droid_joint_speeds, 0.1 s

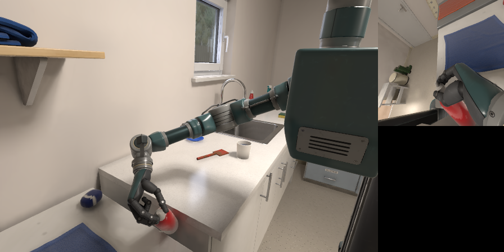R joints 63 0 -89 60 120 -73 -3, 364 214 982, -87 -6 -49, 14 92 -37, 17, tips 18 28 124, 23 59 126, 6 62 125, -10 43 55, -22 42 51. Torso joints 835. Camera 41 544 1375, 55 -78 -29, -81 -58 3

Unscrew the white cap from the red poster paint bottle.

[-0.02, -0.04, 0.05, -0.10, 0.05, -0.06, -0.07, 0.98, 0.002, -0.021, 0.010, -0.001, 0.011, 0.000, 0.009, 0.010, 0.010, 0.000, 0.000, 0.000, 0.000, 0.000, 0.000, 0.000]
